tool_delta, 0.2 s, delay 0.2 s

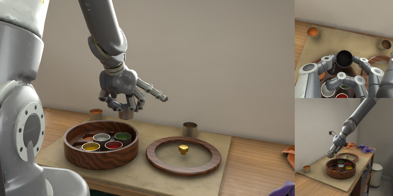R -63 367 975, 13 84 52, 98 -4 -19, 46, tips 0 -34 176, 30 126 155, 0 35 178, -30 -25 119. Base. Camera 498, 1 33 95, 100 -3 0

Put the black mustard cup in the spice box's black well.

R462464486505499493485t500509498i500500500m500486497 B500500500
